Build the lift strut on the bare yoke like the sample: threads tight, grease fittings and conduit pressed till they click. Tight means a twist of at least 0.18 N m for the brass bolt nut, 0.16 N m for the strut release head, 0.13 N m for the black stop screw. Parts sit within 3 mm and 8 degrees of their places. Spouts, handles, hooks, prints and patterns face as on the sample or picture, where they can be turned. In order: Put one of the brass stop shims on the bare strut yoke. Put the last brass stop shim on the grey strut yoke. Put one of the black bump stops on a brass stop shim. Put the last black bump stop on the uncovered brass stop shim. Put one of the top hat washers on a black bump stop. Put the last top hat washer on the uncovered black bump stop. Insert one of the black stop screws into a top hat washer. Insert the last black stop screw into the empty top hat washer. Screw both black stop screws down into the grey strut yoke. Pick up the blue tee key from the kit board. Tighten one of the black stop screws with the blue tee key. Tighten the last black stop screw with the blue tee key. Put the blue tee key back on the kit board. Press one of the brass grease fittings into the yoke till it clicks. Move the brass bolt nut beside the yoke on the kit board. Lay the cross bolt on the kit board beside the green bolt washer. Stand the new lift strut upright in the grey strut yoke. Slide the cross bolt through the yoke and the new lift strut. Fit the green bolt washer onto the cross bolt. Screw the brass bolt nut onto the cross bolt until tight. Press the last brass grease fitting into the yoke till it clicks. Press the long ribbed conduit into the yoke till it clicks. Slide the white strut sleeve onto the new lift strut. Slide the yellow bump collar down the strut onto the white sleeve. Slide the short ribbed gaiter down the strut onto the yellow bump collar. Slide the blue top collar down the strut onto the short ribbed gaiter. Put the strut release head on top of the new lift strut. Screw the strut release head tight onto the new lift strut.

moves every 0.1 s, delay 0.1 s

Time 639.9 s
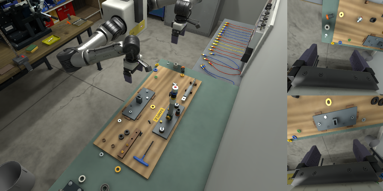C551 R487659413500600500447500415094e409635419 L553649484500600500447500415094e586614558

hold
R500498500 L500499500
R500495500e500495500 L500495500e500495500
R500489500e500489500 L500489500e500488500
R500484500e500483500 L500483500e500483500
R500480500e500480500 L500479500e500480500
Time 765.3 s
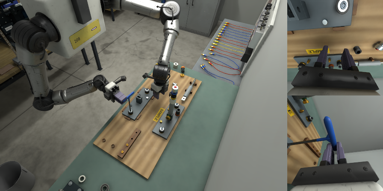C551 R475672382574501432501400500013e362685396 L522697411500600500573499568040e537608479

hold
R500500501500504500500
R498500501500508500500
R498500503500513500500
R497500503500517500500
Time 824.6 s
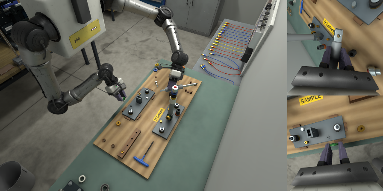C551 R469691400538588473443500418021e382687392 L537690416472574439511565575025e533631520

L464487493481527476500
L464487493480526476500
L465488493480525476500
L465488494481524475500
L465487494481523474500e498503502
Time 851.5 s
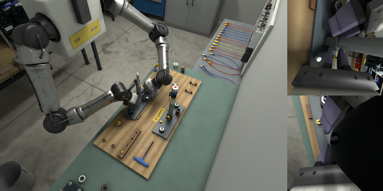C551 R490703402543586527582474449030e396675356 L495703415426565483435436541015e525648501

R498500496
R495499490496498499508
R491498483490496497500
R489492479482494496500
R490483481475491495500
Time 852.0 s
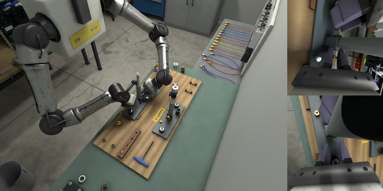C551 R487702397545587520583467456029e394673353 L495703415426565483435436541015e525648501

R489479482471488496500
R485483479468488498500
R481489476467488500500
R479492475467488502500 L500499500
R478494474467489504500
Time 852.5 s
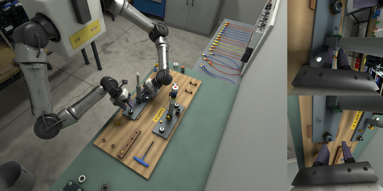C551 R478694385549585480587450500037e394666344 L495703415426565483435436541015e525648501

R478496474467490506500
R479501475468490509500
R480508478468491511500
R484515482470493512500
R490519488474495512500
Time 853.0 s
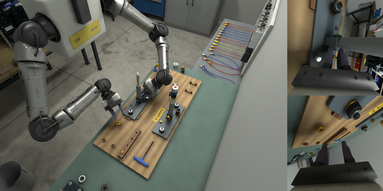C551 R467695372545567441588477541037e393661338 L495703415426565483435436541015e525648501

R495517494480497509500
R498512498488499506500
R499507499494500503500
hold
hold
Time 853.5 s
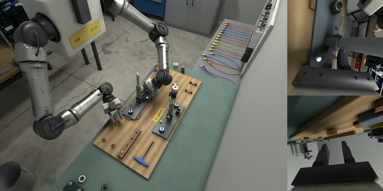C551 R465702370540554426588500547037e397663341 L495703415426565483435436541015e525648501

hold
hold
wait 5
R500501500500503500500
R500503499500507501500
R500506500500512501500
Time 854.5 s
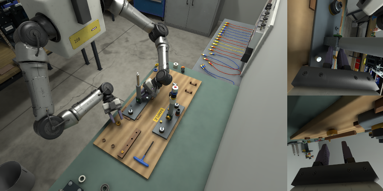C551 R465702370537554425590500544037e397663341 L495703415426565483435436541015e525648501

R499508500500515500500e500517521
R499510500500514499500e492521525
R498512499500510500500e490519523
R499510499500505500500e493511514
R499508500
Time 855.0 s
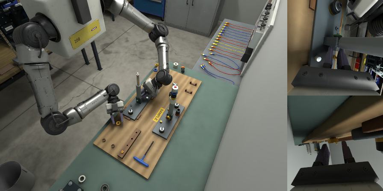C551 R464707369520555419597500524037e396672351 L495703415426565483435436541015e525648501

R500505500
R500503500
hold
hold
R500500500500500500477
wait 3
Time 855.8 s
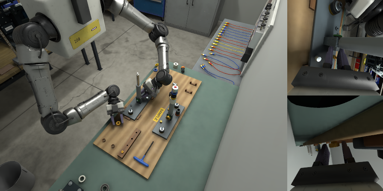C551 R464709369520555419597500523037e395673353 L495703415426565483435436541015e525648501

hold
hold
hold
hold
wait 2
R500496500501500499500
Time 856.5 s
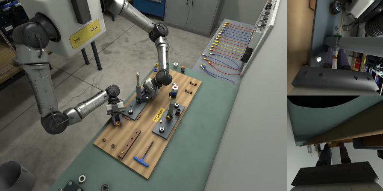C551 R464709369520555419597500523025e395673353 L495703415426565483435436541015e525648501

R500490500504500498500
R501480501509501496500
R501471502515502493500
R501463502521503490500
R502458503525504489500
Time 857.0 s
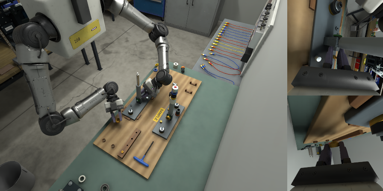C551 R464701370522564426597491521025e392671350 L495703415426565483435436541015e525648501

R505455506527506490500
R509456511528507491500
R517463518529508492500
R525473525529508494500
R531490531529508496500
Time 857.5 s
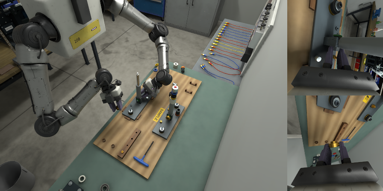C551 R468678375530588464594467499025e393671351 L495703415426565483435436541015e525648501

R532506532529509497500e520514528
R525525527529509498500e502511520
R516538519529509500500e485512519
R507545512529509502500e476513522
R503546508529509503500e476512523
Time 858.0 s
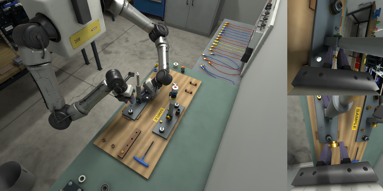C551 R482685390531594510590474466025e398679364 L495703415426565483435436541015e525648501

R503541509525508504500
R504531512520506504500
R505518512513504503500
R505507509507502502500
R503501504
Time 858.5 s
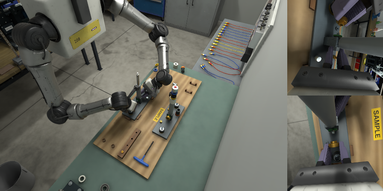C551 R485703396529585544585498448025e392684375 L495703415426565483435436541015e525648501

hold
hold
R500500500
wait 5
R501500501
R502500503
R503500504
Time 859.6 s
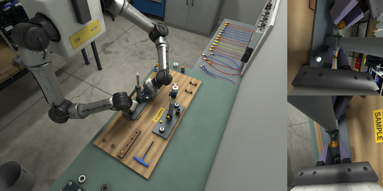C551 R485703397528584546585500448025e393684376 L495703415426565483435436541015e525648501

R503499505
R503499505
R503500505
R503500505
R502500504501500500500
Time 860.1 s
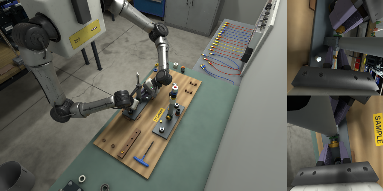C551 R487703400528584546585500448025e395684377 L495703415426565483435436541015e525648501

hold
hold
L500499499498500498500
L501499499496500495500
L501500499493500490500e505494508
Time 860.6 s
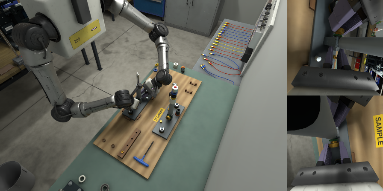C551 R488703400529584546585500447025e395684377 L495703415427566483434437542015e525648501

L501500499490499485500
L502500499488499481500
L502500499487500479500
L502500499486500479500
L502500499486500479500
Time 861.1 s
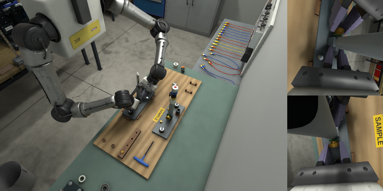C551 R488703400529584546585500447025e395684377 L495703415449580469419468550015e527645508

L502500499486500478500
L502500499486500478500
L502500499486500478500
L503500498486501478500
L503499498486501478500
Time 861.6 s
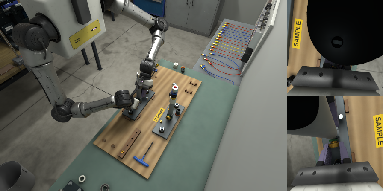C551 R488703400528584546585500447025e395684377 L496703414484584448416516552015e525647516

L503499498486500478500
L502499498487500480500
L502498499489500482500
L502498499492500487500
L501499499495500492500
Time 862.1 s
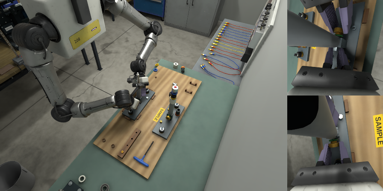C551 R488703400529584546585500447025e395684377 L497703414513569429430557543015e516657523

L501499499498500496500
L501499499
hold
hold
R500499501500499500510
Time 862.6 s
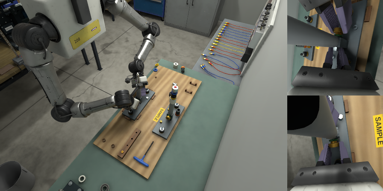C551 R488703400529584546585500447025e395685377 L497703414518565426435564540015e514659525

R500499501500499500505
hold
R500500500
hold
R501505502
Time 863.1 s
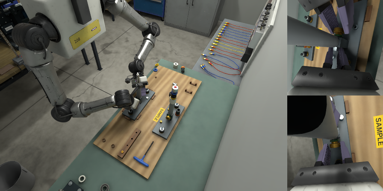C551 R488703401529584546585500448030e395684377 L497703414518565426435564541015e514659525

R504510505
R506509503
R507503498
R505488496
R502473498
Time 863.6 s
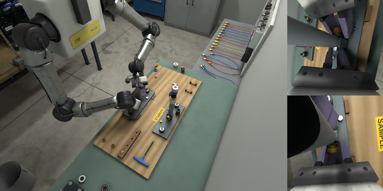C551 R489706402528584547585500448031e396685378 L497703414518565426435564540015e514659524

R498475501e503499500
R492489504e494501505
R491510505
R496526502
R502526500
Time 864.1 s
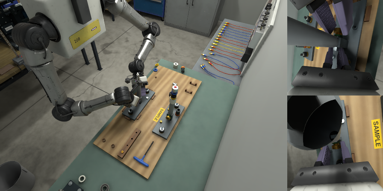C551 R488701402529584546585499447031e396684379 L497703414517565426435564541015e514658525

R507511497
R508490496500500501500
R505473497
R498475501 L501499499500500501500
R492489504 L501499499501500502500
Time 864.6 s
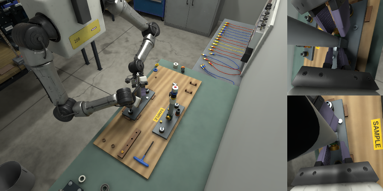C551 R490700402528584546585500448030e398684378 L497702414518565426434564540015e513659525

R490511505 L501500500503500504500
R496527502e490504508 L500500500504500507500
R503526500 L501499499504499508500
R508512499 L500500499504499508500
R508490496 L500500499504499508500
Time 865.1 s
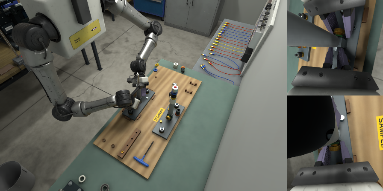C551 R488706403529584546585500447030e395685379 L497703414510572431429554545015e517656523

R504473496 L500500500505500508500
R497475501 L500500500505500508500
R492489504 L500500500505500508500
R491511505 L500500500505500508500e510489492
R496527502 L500500500505500508500
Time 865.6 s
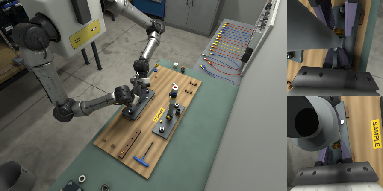C551 R488699403529584546585500447031e397684378 L497703414499578438421537549015e521652520

R502526499 L501499499505500508500
R507512497 L500500500505499508500
R508490496 L500500500504498508500
R504473497e510498498 L500500500504499508500
R498475501 L500500500505501508500
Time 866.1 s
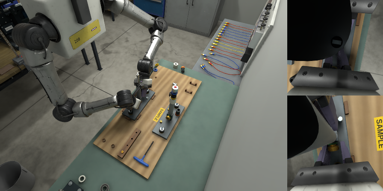C551 R489703402528584546585501448031e397684378 L496703414487583445416520551015e525647516

R492489505 L500500500505501508500
R491511506 L500499500504500506500
R496526502 L500499500502499504500
R502525499
R507512497 L500500499500499501500
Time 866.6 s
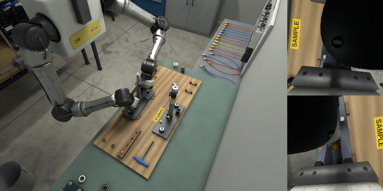C551 R488705402529584546585500447031e395685379 L496703414476584452416507553015e527644514

R508503496
hold
hold
R503497498
R503484498
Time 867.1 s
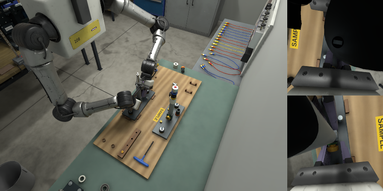C551 R489707402528584546585501448031e397684378 L496703414477584451415507552015e527644514

R502472499e507498499
R497477502
R491493505
R491515505
R497527501
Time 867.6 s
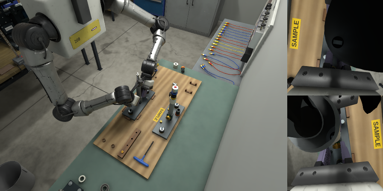C551 R488699403529584546585500447031e397684378 L496703414476584452415506553015e527644513

R503523499
R507508497
R508486496
R503473498
R497477502e502500501
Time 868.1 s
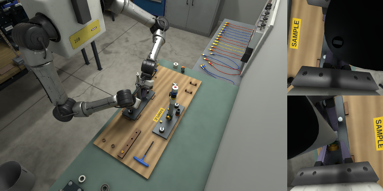C551 R489702402528584546585501448031e397684378 L496703414476584451415506552015e527644514

R491493505
R491515505 L500499500
R498527501
R504524499
R508508497
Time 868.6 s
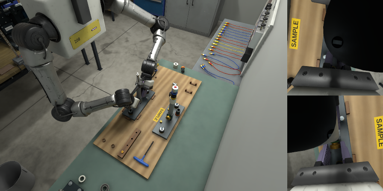C551 R488705402529584546585500447031e395685379 L496703414476584452416506553015e527644514

R507486496
R503472498
R497477502
R491494505e493502505
R490515505
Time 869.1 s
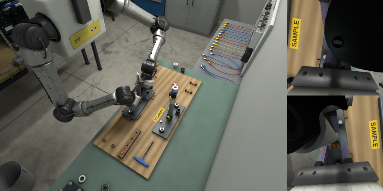C551 R489698402528584546585500447030e398684377 L496703414476584452415506553015e527644514

R498527502
R504524499
R508509498
R508486496
R503472497
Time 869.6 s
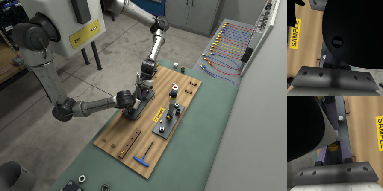C551 R489706402528584546585501447031e396685379 L496703414476584451415507553015e527644514

R496477501
R491493505
R491515506e489504508
R498527501
R504523500
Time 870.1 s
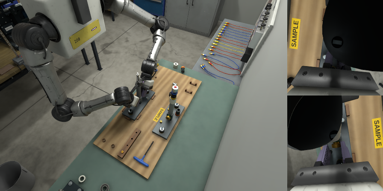C551 R488702402529584545585499447031e396684378 L496703414476584452416506553015e527644514

R508509498
R508487496
R503472497
R496477501
R491493505
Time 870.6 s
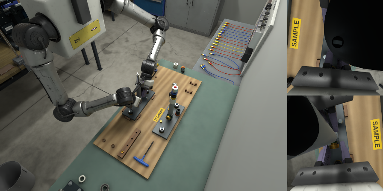C551 R489701402528584546585500448030e398684377 L496703414476584451415506552015e527644514

R491515506
R497527502e490503507
R497525502
R496511504
hold
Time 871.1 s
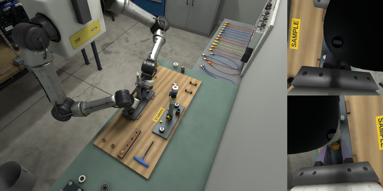C551 R488706402530584546585499447032e394685379 L496703414476584452416506553015e527644514

hold
R502502499
R508500496
R508486496
R503473498
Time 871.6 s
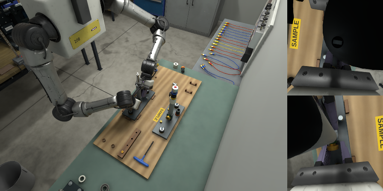C551 R489706402528584546585501447031e396685379 L496703414476584451415507553015e527644514

R497477502
R491493505
R491515505
R498527501e491503507
R504523499
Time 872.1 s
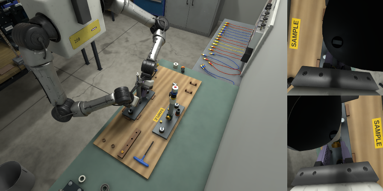C551 R488702402529584545585499447031e396684378 L496703414476584452416506553015e527644514

R508508498
R508486496
R503472498
R497477502
R491494505
